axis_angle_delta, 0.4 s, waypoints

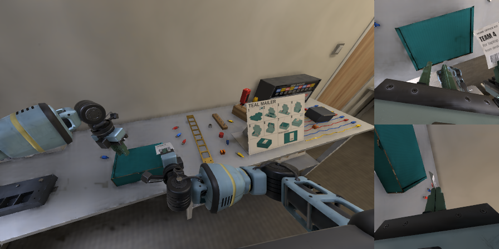R 509 29 957, 93 20 -30, 30 5 95, 0. L 536 206 956, -4 -19 -98, -35 -92 19, 24. Base. Camera 166 -13 1385, 76 -12 -64, -15 -99 0

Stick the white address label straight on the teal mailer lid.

right position: 1.4 12.5 -2.3; rotation: 0.11 -0.31 -0.94 4.5; gripper: 0.0
left position: 7.7 1.9 -2.7; rotation: -0.09 0.24 0.97 27.3
base: 0.0 0.0 0.0
